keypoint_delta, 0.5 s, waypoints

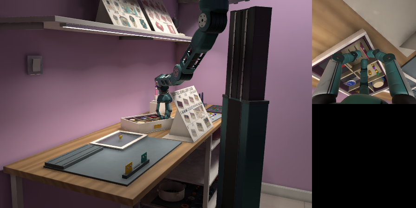R 66 415 1890, 3 99 -12, -32 -11 -94, 17, tips 0 -17 153, 15 9 153, -14 8 152. Base. Camera 489, 0 17 98, 100 -2 0

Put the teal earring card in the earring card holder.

R500490500501500504498499495t500499500i500500500m500500500 B500500500
